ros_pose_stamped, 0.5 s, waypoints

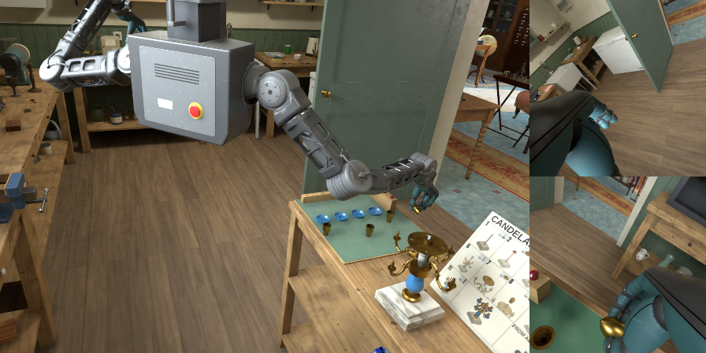R 438 -678 118, -3 19 -98, 77 -62 -14, 21, tips 16 29 124, 24 65 125, 6 64 125, -10 42 56. L 325 501 572, 0 0 -100, -100 0 0, 96, tips 15 12 123, 21 -106 124, 4 -106 125, -13 -107 122. Base. Camera -964 -666 861, 81 36 -46, 43 -90 6
right_pose: {position: {x: 0.4381, y: -0.6784, z: 0.1184}, orientation: {x: -0.901, y: -0.423, z: -0.029, w: 0.091}}
right_gripper: {position: 0.0209}
right_thumb: {thumb_x: 0.0156, thumb_y: 0.0287, thumb_z: 0.1241}
right_index: {index_x: 0.0240, index_y: 0.0653, index_z: 0.1252}
right_middle: {middle_x: 0.0060, middle_y: 0.0639, middle_z: 0.1254}
right_ring: {ring_x: -0.0098, ring_y: 0.0423, ring_z: 0.0561}
left_pose: {position: {x: 0.3248, y: 0.5010, z: 0.5717}, orientation: {x: -0.707, y: 0.707, z: 0.000, w: 0.000}}
left_gripper: {position: 0.0960}
left_thumb: {thumb_x: 0.0150, thumb_y: 0.0120, thumb_z: 0.1231}
left_index: {index_x: 0.0211, index_y: -0.1057, index_z: 0.1242}
left_middle: {middle_x: 0.0040, middle_y: -0.1062, middle_z: 0.1253}
left_ring: {ring_x: -0.0126, ring_y: -0.1069, ring_z: 0.1215}
base: {forward: 0.0000, left: 0.0000, turn_left: 0.000}

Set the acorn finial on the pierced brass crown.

right_pose: {position: {x: 0.2845, y: -0.7394, z: 0.2038}, orientation: {x: -0.895, y: -0.297, z: -0.280, w: 0.182}}
right_gripper: {position: 0.0064}
right_thumb: {thumb_x: 0.0166, thumb_y: 0.0453, thumb_z: 0.1191}
right_index: {index_x: 0.0227, index_y: 0.0565, index_z: 0.1228}
right_middle: {middle_x: 0.0056, middle_y: 0.0554, middle_z: 0.1222}
right_ring: {ring_x: -0.0097, ring_y: 0.0415, ring_z: 0.0566}
left_pose: {position: {x: 0.3248, y: 0.5011, z: 0.5719}, orientation: {x: -0.707, y: 0.707, z: 0.000, w: 0.000}}
